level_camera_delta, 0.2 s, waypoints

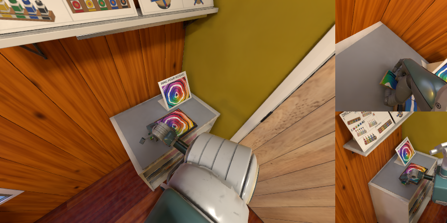R -103 681 374, -1 100 2, -56 -2 83, 34, tips 15 13 110, 16 81 111, 6 44 74, -10 40 66, -21 39 60. Base. Head -53 49. Camera 1557, 0 76 65, 100 0 0

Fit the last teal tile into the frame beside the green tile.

R500501500500500500490t502508497i501492497m500500500r500500500l500500499 B499500500 E500499
